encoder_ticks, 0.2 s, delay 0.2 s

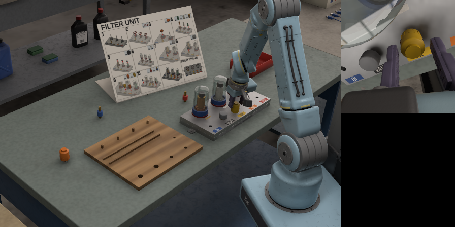R joints 81 25 -8 127 13 20 -34, 88 -427 917, 4 -19 -98, -97 -25 0, 39. Torso joints 511. Base. Camera 802 1040 1918, -26 -80 -55, -96 29 4
2967,2335,1960,3495,2192,2281,1662,39,511,0,0,2048

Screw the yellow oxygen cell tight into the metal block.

3226,2356,2215,3486,2065,2330,1200,39,511,0,0,2048
